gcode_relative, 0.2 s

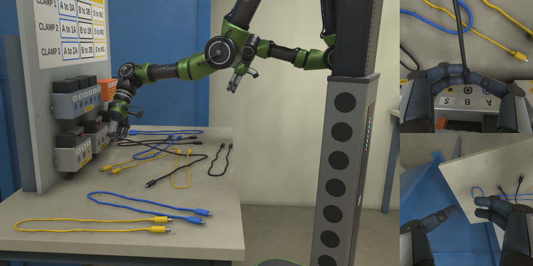R 432 -184 192, 36 13 -92, -34 94 0, 26, tips 0 -22 129, 12 21 131, -12 21 131. L 574 399 68, 19 1 -98, -34 94 -6, 6, tips 0 11 128, 12 -13 131, -12 -11 131. Base. Camera -321 1254 405, 52 -82 -25, -84 -54 1

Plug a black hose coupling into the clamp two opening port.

T1 G91 G1 X0.0 Y0.0 Z0.0 A0.0 B0.0 C0.0 S26.3
T2 G91 G1 X4.8 Y2.2 Z0.6 A0.3 B-0.2 C-1.0 S0.0
